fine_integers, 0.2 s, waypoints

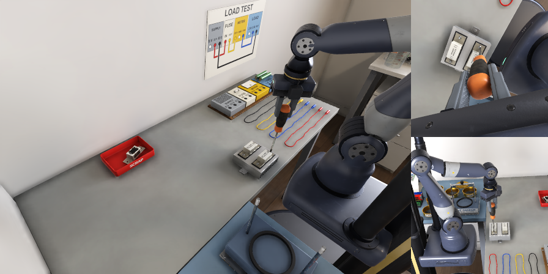R 281 69 222, 2 -2 -100, -74 -67 0, 29. Base. Camera 51 693 637, 50 -57 -65, -72 -69 5
28121,6902,22209,28636,-12630,399,2879,0,0,0

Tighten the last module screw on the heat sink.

28159,6905,22262,30924,-5215,437,39,8,-4,-1
